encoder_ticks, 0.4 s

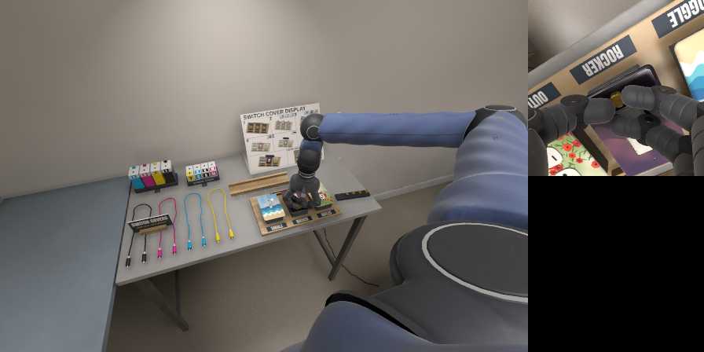R joints 62 75 -77 120 -81 -13 91, 544 -490 920, 0 0 -100, 75 67 1, 0, tips 0 -12 158, 15 14 160, -15 5 157. Torso joints 822. Base. Head -32 43. Camera 125 -54 1643, 62 -38 -69, -53 -85 0
2758,2907,1170,3414,1128,1898,3083,0,0,-12,158,15,14,160,-15,5,157,822,0,0,2048,1685,2537

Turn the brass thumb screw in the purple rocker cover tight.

2748,2912,1177,3420,1127,1895,3592,0,0,-8,154,15,7,157,-15,5,157,822,0,0,2048,1685,2537
